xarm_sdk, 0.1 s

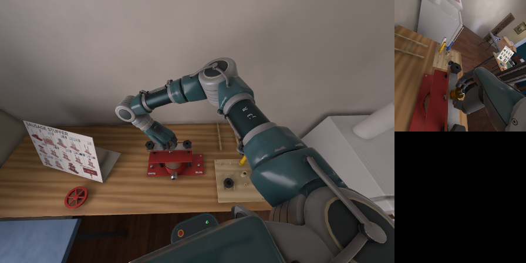R 459 -5 281, -1 0 -100, -68 -73 1, 26, tips 15 25 124, 24 66 125, 7 66 126, -10 40 66, -21 39 60. Base. Camera 122 -25 837, 53 -19 -83, -33 -94 0
arm.set_servo_cartesian([459.3, -4.8, 280.5, 179.6, 0.2, -42.8])
arm.set_gripper_position(229)
arm.move_thumb(14.7, 25.2, 124.3)
arm.move_index(23.6, 66.4, 125.1)
arm.move_middle(6.6, 65.8, 125.8)
arm.move_ring(-9.7, 40.5, 65.7)
arm.move_little(-21.4, 38.8, 59.6)
base.move(0.0, 0.0, 0.0)

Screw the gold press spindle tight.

arm.set_servo_cartesian([459.0, -4.5, 279.4, 179.5, 0.2, -63.7])
arm.set_gripper_position(218)
arm.move_thumb(15.2, 27.6, 123.7)
arm.move_index(23.5, 63.3, 124.9)
arm.move_middle(6.6, 64.5, 125.1)
arm.move_little(-21.2, 38.7, 59.6)
base.move(0.1, 0.0, 0.0)
